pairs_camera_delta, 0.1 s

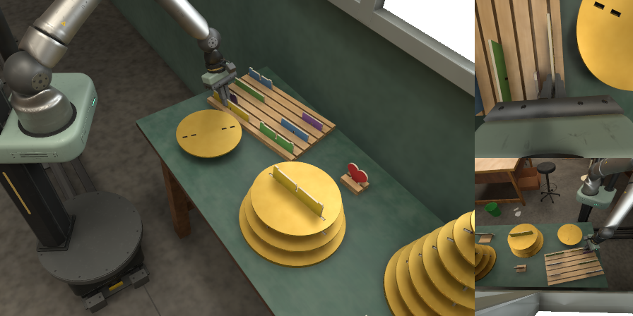R -38 -196 1504, 23 80 55, -72 52 -46, 4. Base. Camera 1054, 0 -65 -76

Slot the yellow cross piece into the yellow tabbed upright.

position x=+0 y=-4 z=-5 grip=-4 | base forward=+0 left=+0 turn_left=+0.0
